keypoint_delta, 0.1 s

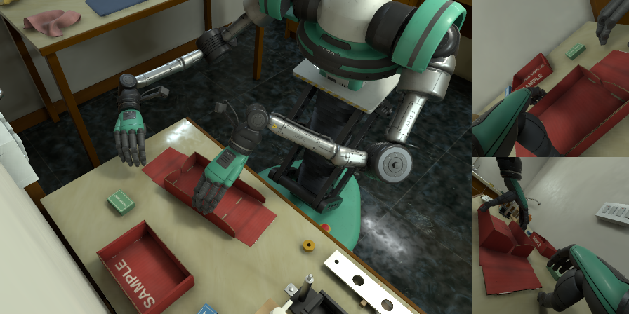R -247 759 661, 13 79 -60, 18 -62 -77, 50, tips 15 14 125, 21 79 126, 4 80 125, -13 80 122, -28 82 109. L -36 753 551, -2 100 -3, 72 4 69, 96, tips 16 19 119, 20 -117 118, 4 -113 123, -13 -110 120, -28 -107 100. Base. Camera 794, 1 75 66, 100 -1 0

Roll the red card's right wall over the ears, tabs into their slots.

R499498494501504504505498498t500500500i500500500m500500500r500501500l500501500 L518506522473514466476475470t496490503i500504502m501509502r501507502l500499500 B500500500
